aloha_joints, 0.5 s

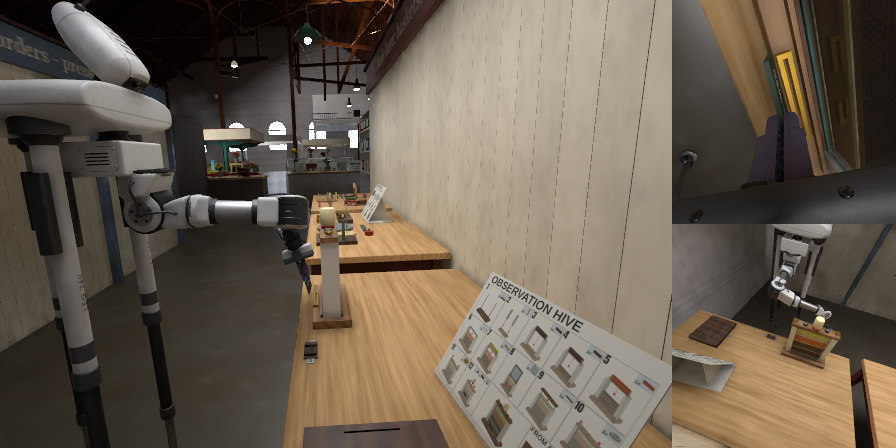R joints 3 88 -105 107 -110 86 18, 610 342 117, 28 -8 -96, 96 -2 28, 3. Torso joints 678. Base. Camera 691 -909 560, 3 98 -19, 100 -4 -3
[0.056, 1.540, -1.826, 1.862, -1.927, 1.494, 0.320, 0.03, 0.678, 0.000, 0.000, 0.000]

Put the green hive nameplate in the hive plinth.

[0.043, 1.541, -1.830, 1.842, -1.936, 1.482, 0.291, 0.00, 0.678, 0.000, 0.000, 0.000]
